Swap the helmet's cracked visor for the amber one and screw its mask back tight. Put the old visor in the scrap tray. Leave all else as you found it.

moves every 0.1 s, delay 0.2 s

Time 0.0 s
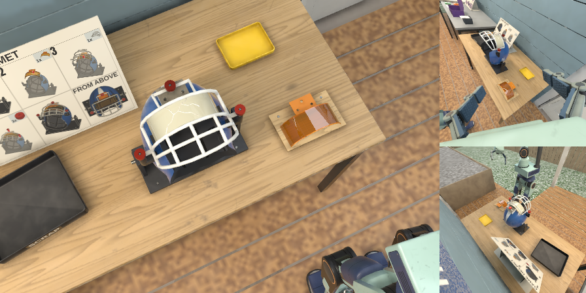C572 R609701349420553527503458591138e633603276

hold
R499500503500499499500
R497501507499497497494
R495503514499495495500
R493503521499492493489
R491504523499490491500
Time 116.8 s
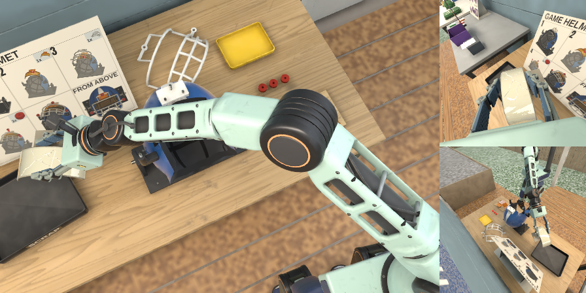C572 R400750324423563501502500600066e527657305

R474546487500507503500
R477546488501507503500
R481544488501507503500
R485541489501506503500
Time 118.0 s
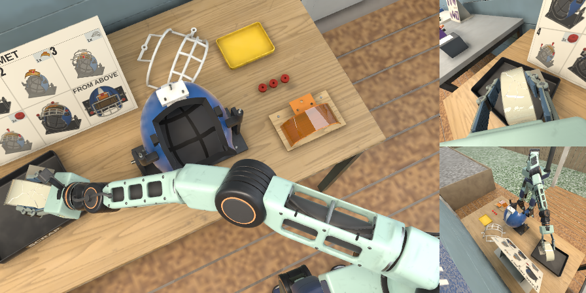C572 R381785313420557517521500598065e511698292

R492518501
R495521502
R497520501
R498518500
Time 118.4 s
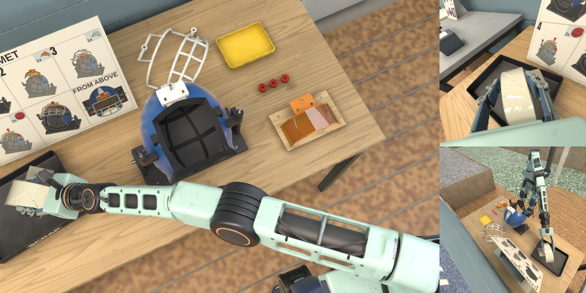C572 R379791314421558517521500598065e508705284

R499513502501501501500e507537491
R500511501e511536498
R500507496500500500500e509525502
Re504510501
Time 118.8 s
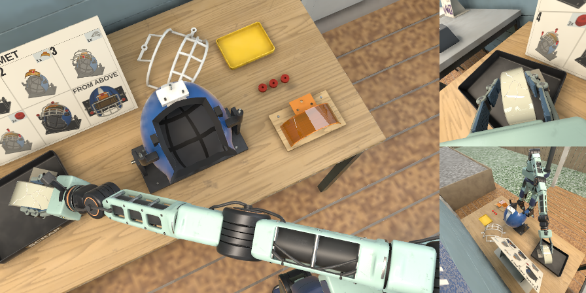C572 R378798315420558518522500598066e510720278

hold
hold
R502505501500500499519
hold
hold
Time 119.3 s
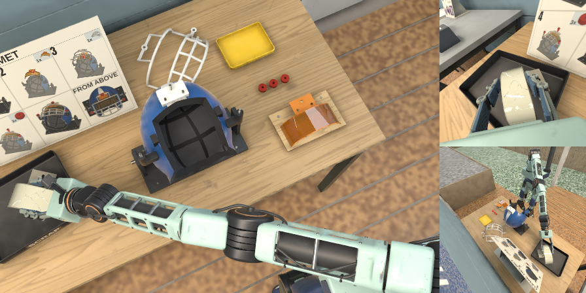C572 R377798314420557518522500598066e512726278

hold
hold
hold
hold
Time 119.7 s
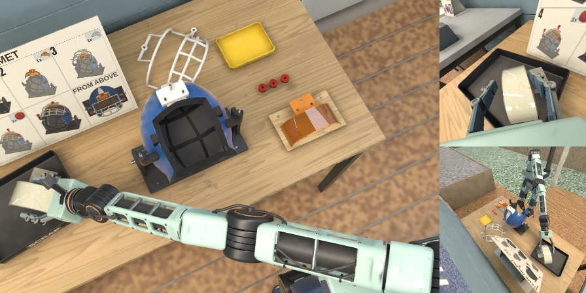C572 R378799314420557518522500598085e512727278

hold
R499493504e492478498
R499487503
R500483499
R504483498
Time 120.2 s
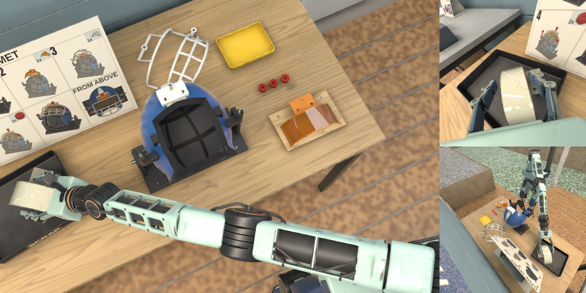C572 R378797315420557518522500598085e511723278

R504480499500499499500
R504478499
R507479501499498499503
R517473508499497498500
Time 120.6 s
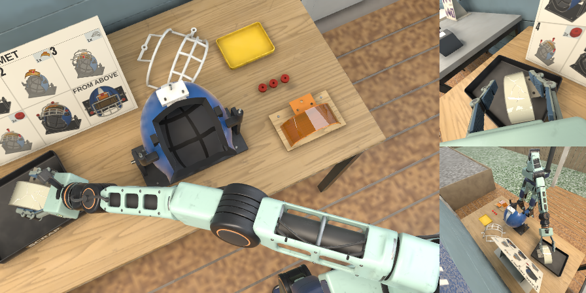C572 R379790315421558518522499598085e508706283

R529465514499496496505
R535460516499495496500
R538462517499495495500
R538466517498495494500
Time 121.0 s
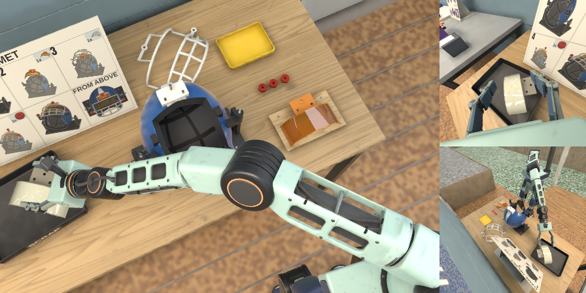C572 R388776319422561515518499598090e513688297

R539466518498495494505
R540468519499494494500
R541469520499494494503
R542469519499494494500
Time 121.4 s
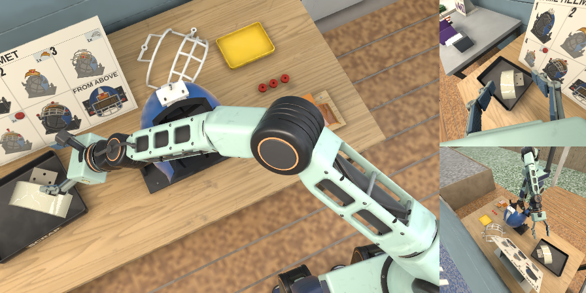C572 R404760325425566508510499600095e524665306

R543470519499494495503
R545472520499494495500
R546474520500493495503
R546476519500492497500
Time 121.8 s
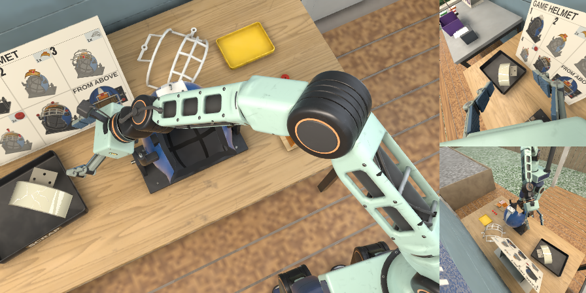C572 R422747332430571501501499600101e536647307

R547479518499493498503
R549481519499493499500
R550483519499493499503
R550487518499493500500e536488511
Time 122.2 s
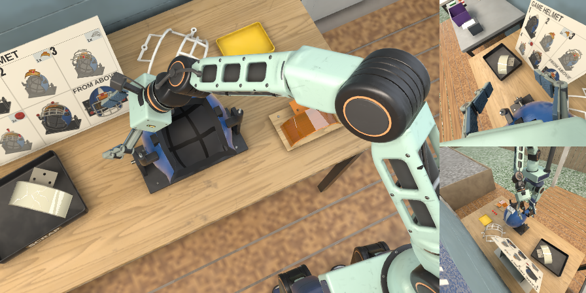C572 R443737339432573494490499599108e550635309

R551490518499493502504e538492513
R553493518498493503500e537495512
R553497517498493503504e535498512
R553501517498493504500e534501513
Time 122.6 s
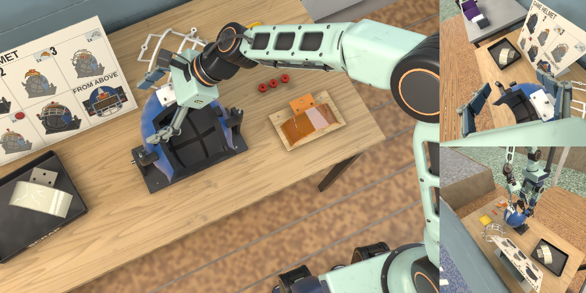C572 R465731346432572486479499598115e566629313

R554505516498494504504e533505513
R553510515498495504500
R551513513498495504504
R550516512498495504500
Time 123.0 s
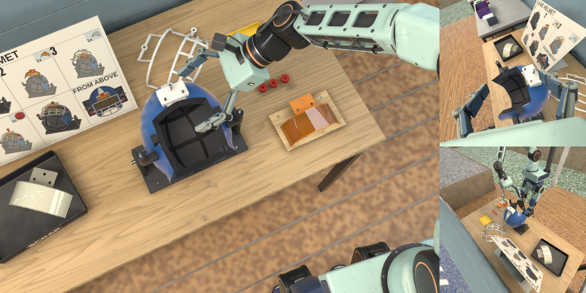C572 R488732352430568479470499595123e581628317

R550519512498496503503
R550523512498497503500
R548525511498497503504
R546528509498497502500
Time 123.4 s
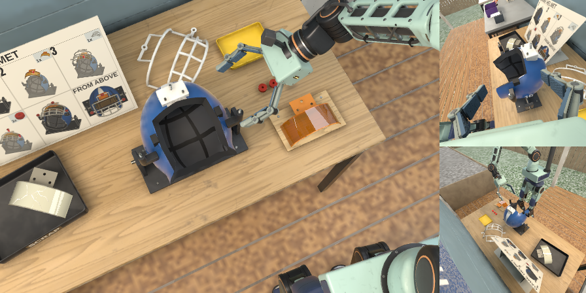C572 R510739357428563473464499593131e594633323

R545530509499497501500
R543532509499498502500
R543533508
R542535507499499501500
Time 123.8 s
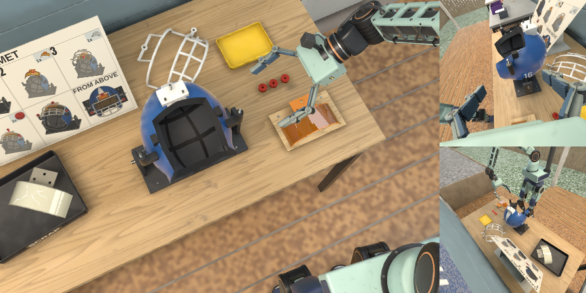C572 R530752361427560468460500592135e604643329

R540535507500499501503e521530511
R538538507500499500500e520532510
R538538507
R535537507
